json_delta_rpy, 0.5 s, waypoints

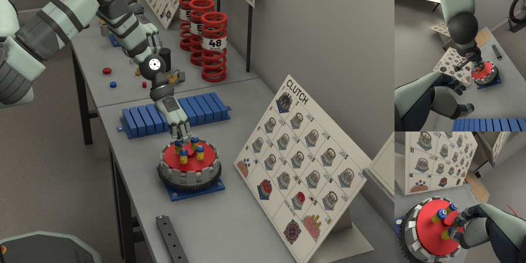R 475 -218 127, 2 -6 -100, 21 -97 6, 17, tips 16 29 102, 20 59 105, 5 60 105, -8 34 55. L 458 31 253, -5 -26 -97, -51 84 -20, 29, tips 13 -18 105, 20 -60 105, 5 -60 106, -8 -34 55. Base. Camera 94 -1469 1054, 27 78 -57, 94 -33 -1

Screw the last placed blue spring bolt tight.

{"right": {"position": {"x": -3.3, "y": 2.3, "z": -5.3}, "rotation": {"roll": 0.2, "pitch": 0.6, "yaw": 0.2}, "grip": 0.36, "thumb": {"thumb_x": -3.9, "thumb_y": -10.3, "thumb_z": 2.5}, "index": {"index_x": 0.1, "index_y": 1.0, "index_z": 0.0}, "middle": {"middle_x": 0.1, "middle_y": 1.3, "middle_z": 0.0}, "ring": {"ring_x": 0.0, "ring_y": 0.0, "ring_z": 0.4}}, "left": {"position": {"x": 0.3, "y": -0.1, "z": 0.1}, "thumb": {"thumb_x": 0.1, "thumb_y": 0.1, "thumb_z": 0.0}, "index": {"index_x": 0.0, "index_y": -0.1, "index_z": 0.0}, "middle": {"middle_x": 0.0, "middle_y": -0.1, "middle_z": 0.0}, "ring": {"ring_x": 0.0, "ring_y": -0.1, "ring_z": -0.7}}}
